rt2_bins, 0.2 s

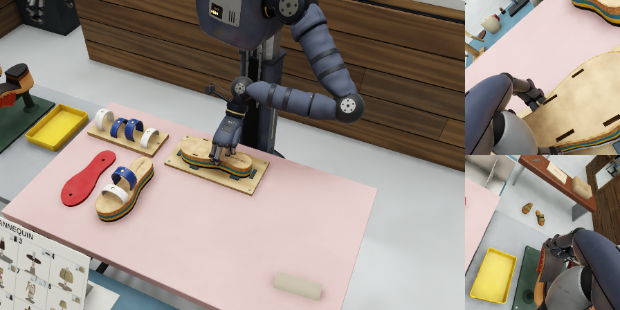R 469 -391 1203, 0 0 -100, 100 0 0, 96, tips 15 -12 123, 21 106 124, 4 106 125, -13 107 122, -28 104 102. L 390 194 876, 2 -2 -100, -98 -21 -2, 53, tips 14 -11 124, 23 -81 125, 8 -77 124, -9 -40 59, -19 -35 60. Base. Camera 1163 813 1919, -55 -41 -73, -60 80 1

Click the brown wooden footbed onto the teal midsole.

0 128 128 128 128 128 128 0 128 128 128 128 128 128 128 128 128 128 128 128 128 128 128 128 128 132 128 128 128 105 128 136 128 128 123 128 128 123 129 128 128 128 128 128 128 128 128 128
